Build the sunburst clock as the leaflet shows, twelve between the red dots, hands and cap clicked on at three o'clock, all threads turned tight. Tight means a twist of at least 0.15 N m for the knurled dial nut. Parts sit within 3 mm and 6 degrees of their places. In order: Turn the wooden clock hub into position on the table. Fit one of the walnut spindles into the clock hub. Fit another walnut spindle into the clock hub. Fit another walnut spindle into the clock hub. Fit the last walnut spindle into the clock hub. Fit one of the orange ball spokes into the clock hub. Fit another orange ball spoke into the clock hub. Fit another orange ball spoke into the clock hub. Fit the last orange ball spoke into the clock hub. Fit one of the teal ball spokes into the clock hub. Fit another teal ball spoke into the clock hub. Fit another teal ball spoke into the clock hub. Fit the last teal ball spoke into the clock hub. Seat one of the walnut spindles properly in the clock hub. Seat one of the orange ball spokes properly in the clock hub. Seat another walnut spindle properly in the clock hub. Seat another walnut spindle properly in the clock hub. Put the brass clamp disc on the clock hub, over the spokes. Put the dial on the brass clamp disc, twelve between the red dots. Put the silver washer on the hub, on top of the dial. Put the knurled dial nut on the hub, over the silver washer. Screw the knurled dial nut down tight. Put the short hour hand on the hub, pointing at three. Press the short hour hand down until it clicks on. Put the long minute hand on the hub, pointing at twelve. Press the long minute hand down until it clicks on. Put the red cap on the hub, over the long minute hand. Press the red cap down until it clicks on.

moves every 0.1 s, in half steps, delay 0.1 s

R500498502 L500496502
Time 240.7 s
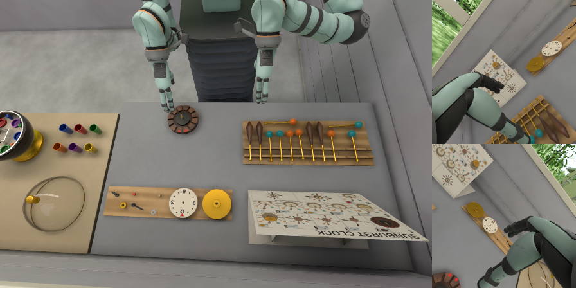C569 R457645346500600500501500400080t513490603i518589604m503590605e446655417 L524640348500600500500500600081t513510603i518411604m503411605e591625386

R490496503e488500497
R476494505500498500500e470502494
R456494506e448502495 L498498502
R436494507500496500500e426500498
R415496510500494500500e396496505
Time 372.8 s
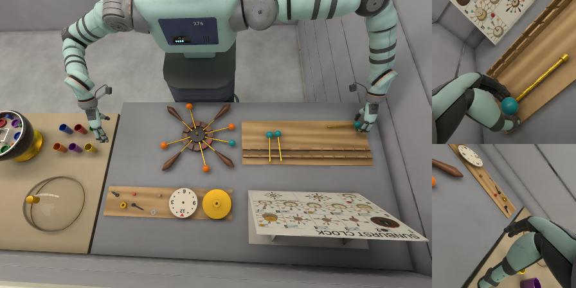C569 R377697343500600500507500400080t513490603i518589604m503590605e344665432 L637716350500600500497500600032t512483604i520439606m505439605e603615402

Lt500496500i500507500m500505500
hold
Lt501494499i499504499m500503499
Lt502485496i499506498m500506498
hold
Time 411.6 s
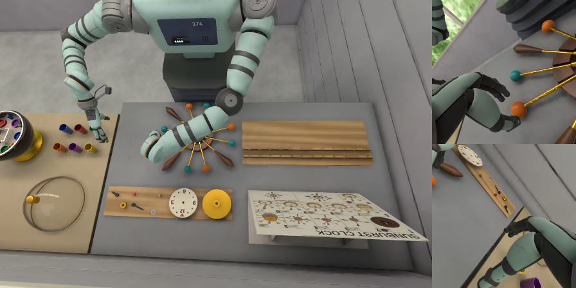C569 R377697343500600500507500400080t513490603i518589604m503590605e344664432 L431710332500600500551500414036t512485604i520437605m505436605e502656346

L500520506
L502518504
L502516502
L502514502500502500500
hold
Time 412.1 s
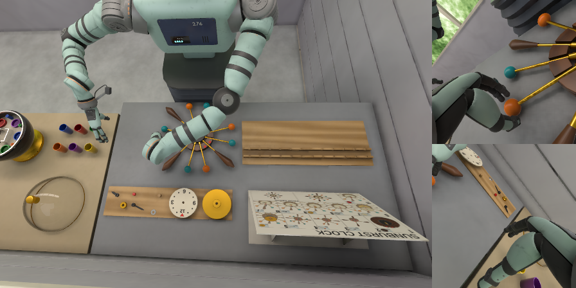C569 R377697343500600500507500400080t513490603i518589604m503590605e344664432 L430716332500600500550500413036t512485604i520437605m505436605e499657348

hold
hold
L504498502t500495500i500505500m500506500
Lt500490500m500510500
Lt500496500i500505500m500505500
Lt500496500i500505500m500505500
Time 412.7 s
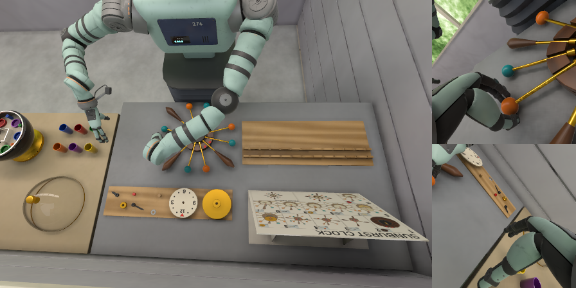C569 R377697343500600500507500400080t513490603i518589604m503590605e344664432 L430717332500600500549500413025t512479604i520441605m505442606e499658348

Lt500502500i500505500m500501500
Lt501497499i500501499m500503499
Lt501492498i500502499m500504498
Lt501488497i500502499m500505498
L502496502i500503499
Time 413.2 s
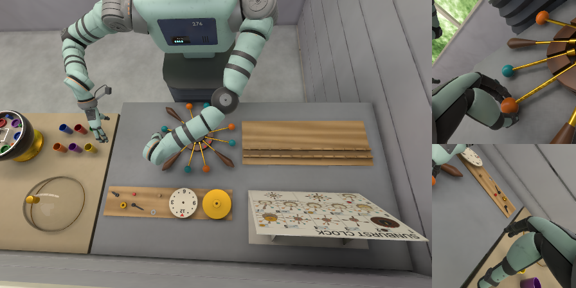C569 R377697343500600500507500400080t513490603i518589604m503590605e344664432 L430717332500600500549500413022t513479604i520443605m505444605e499658348

L500496504t501490498i499504499e496492498
L498496504e494488498
Lm500505498e492490500
L500496502
hold
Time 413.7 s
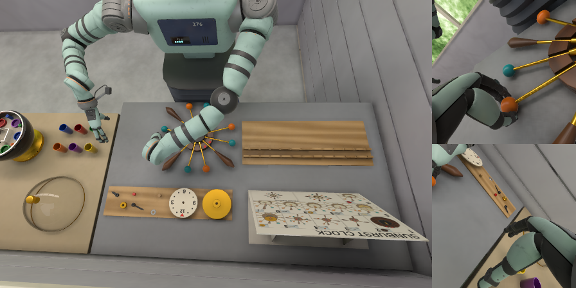C569 R377697343500600500507500400080t513490603i518589604m503590605e344664432 L430717332500600500549500413021t513478604i520443605m505444605e498656348

Lt500495499i500502499m500502499
Lt499500500i500500501m500500501
Lt500501500i500499500m500499500
L502496504t500502500i500498500m500498500
Lt500502500i500498500m500498500
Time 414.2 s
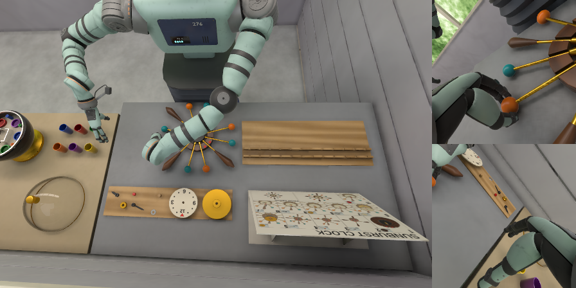C569 R377697343500600500507500400080t513490603i518589604m503590605e344665432 L430717332500600500549500413025t513480604i520442605m505443605e498656348

Lt500503500i500497500m500497500
Lt500504500i500496500m500494500
Lt500504500
Li500497500
Lt500502500
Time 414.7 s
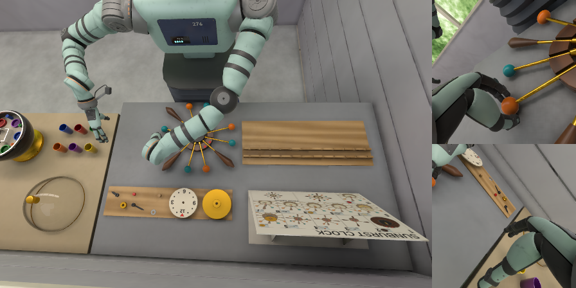C569 R377697343500600500507500400080t513490603i518589604m503590605e344665432 L430717332500600500549500413035t512484604i520437605m505436605e498656348

hold
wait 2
L502484502
L504470502t500497500i500503500m500503500
L508456498500498500500t501498500i500501500m500501500
L514450491500494500500t501494500i500503500m500503500
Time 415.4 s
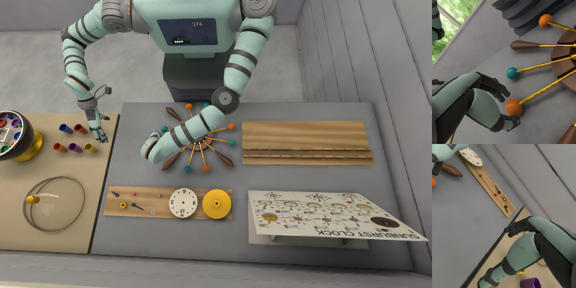C569 R377697343500600500507500400080t513490603i518589604m503590605e344665432 L430713332500600500549500413034t512484604i520438605m505437605e500655346

L536464468500480502500t500497500i500503500m500503500
L557482447500466502500t500497500i500502500m500502500
L559494447500464500500t500500501m500502500
L548502456500472500500t500498500i500501500
L531508472500482500500t500494499i500503500m500504499
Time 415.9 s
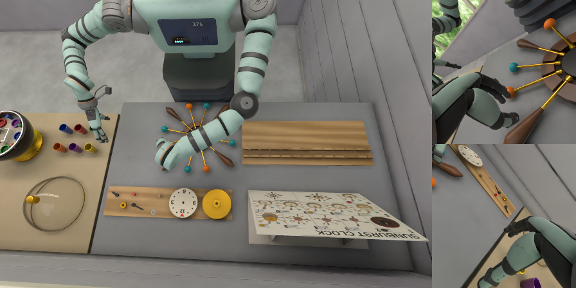C569 R377697343500600500507500400080t513490603i518589604m503590605e344665432 L442708320500600500570500429027t513480605i520440605m505441605e517654341

L517512485500490500500t500501500i500501500m501500500
L508506494t500502500
L504500500500498500500
hold
hold
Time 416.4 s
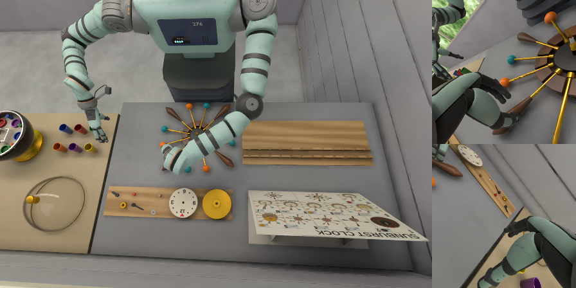C569 R377697343500600500507500400080t513490603i518589604m503590605e344665432 L444710318500600500574500432026t513480604i520441605m506441605e518655341

L502512504
L500526504498502500500
L500528504
L502524504500502500500
L502512504
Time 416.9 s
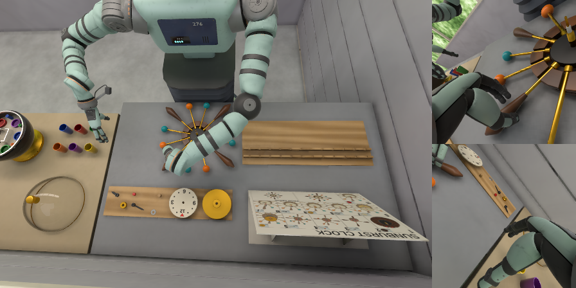C569 R377697343500600500507500400080t513490603i518589604m503590605e344665432 L444716318500600500573500431027t513480604i520441605m506441605e516658342

L502502502
hold
Lt500498500i500502500m499503500
Lt500495500i500505500m499505500
hold
Lt500496500i500505500m500505500
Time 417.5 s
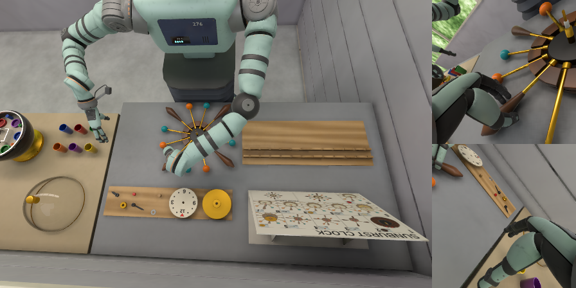C569 R377697343500600500507500400080t513490603i518589604m503590605e344665432 L444717318500600500573500431021t513478604i520444605m505444605e516658343

Lt500496500i500505500m500505500
Li500505500m500503500
Lt500501500i500505500m500499500
Lt500497499i500501499m500502499
Lt500493498i499502499m500505498
Lt501488497i499504498m500507498
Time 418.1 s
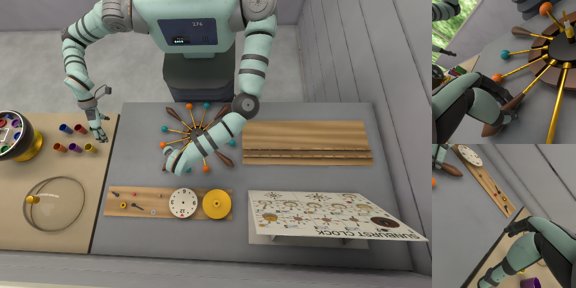C569 R377697343500600500507500400080t513490603i518589604m503590605e344665432 L444717318500600500573500431014t513475604i520449605m505447605e516658343

Lm500506498
L500496502i499506498
L498496504
L498496504500502500500
L500496504500506500500
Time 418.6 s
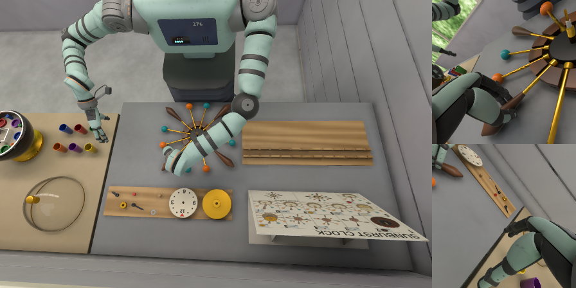C569 R377697343500600500507500400080t513490603i518589604m503590605e344665432 L443717318500600500572500431013t513474604i520449605m506447606e515658343

L500496502
Lt500492498i499504499m500505498
Lt500497500i500501500m500502500
Lt500501500i500499500m500499500
Lt500501500i500499500m500498500
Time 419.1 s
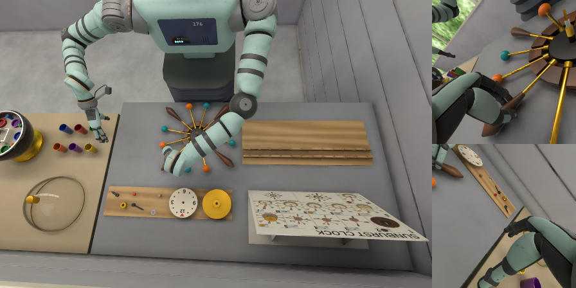C569 R377697343500600500507500400080t513490603i518589604m503590605e344665432 L443717318500600500571500429015t513475605i520449605m506447606e514657343

Lt500502500i500498500m500498500
Lt500502500i500497500m500497500
Lt500505500i500494500m500495500
Lt500504500
Li500496500
hold
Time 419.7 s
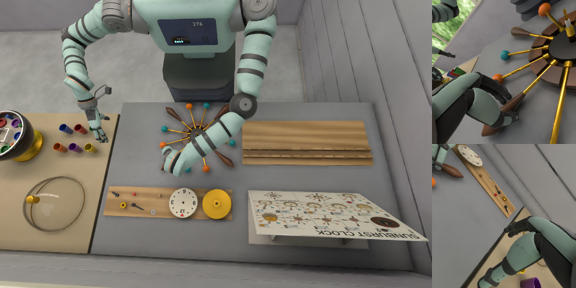C569 R377697343500600500507500400080t513490603i518589604m503590605e344665432 L443717318500600500571500429026t513480605i520442605m506441606e514657343

hold
hold
L502484504
L504470504
L510454503500506500500
L522446501500518500500
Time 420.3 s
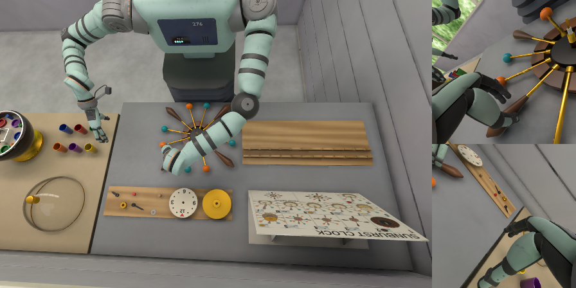C569 R377697343500600500507500400080t513490603i518589604m503590605e344665432 L443713318500600500570500429027t513480605i520441605m506441606e515656342

L550454503500542500500
L578468504500566500500
L592480503500580500500m500500499
L598488503500586500500
L600494503500586498500
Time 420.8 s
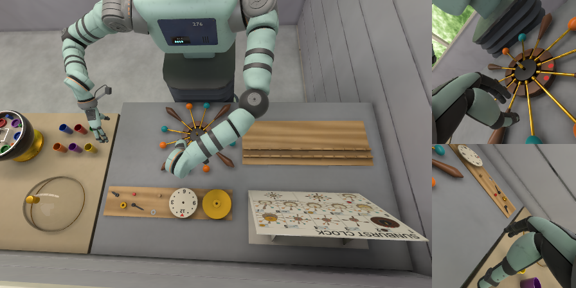C569 R377697343500600500507500400080t513490603i518589604m503590605e344665432 L464704319499600499516499401027t513480605i520441605m506441605e522643337

L600498503500586498500
L594502505502584498500
L588508504502576498500
L574512504500564498500
L560516503500552498500
